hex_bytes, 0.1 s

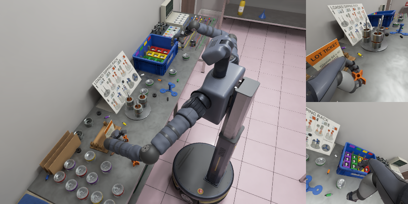R 151 992 1479, -7 100 -7, -74 0 68, 80, tips 15 -1 125, 23 94 126, 6 94 125, -10 40 66, -22 39 60. L -238 1249 824, 43 87 22, 46 0 -89, 17, tips 15 -32 124, 23 -64 125, 6 -65 125, -10 -40 58, -21 -40 53. Base. Camera 1305, -3 74 67, 100 4 0

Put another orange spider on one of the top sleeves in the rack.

8008008008008008002A08008008008008008008008008008008008008008008008CF7927757ED7FD7D2F998008008008008008008008008008008008007FC7F57F4800800800
